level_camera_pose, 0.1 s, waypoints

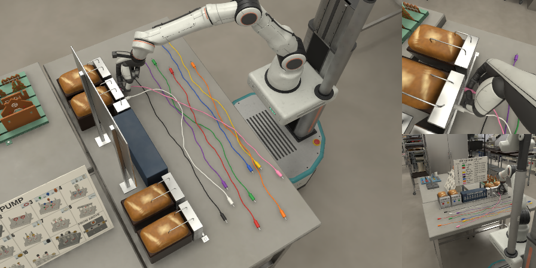R -283 1535 1115, -12 84 -54, -45 44 78, 0, tips 24 54 154, 26 81 156, 9 64 89, -14 61 79, -31 60 72. Base. Camera 1583, 3 86 51, 100 -4 0
R429884529488584446455544578000t500500500i500500500m500500500r500500500l500500500 B500500500

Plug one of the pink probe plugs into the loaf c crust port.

R429884528488583446455544578000t503514492i503486492m500499500l501500500
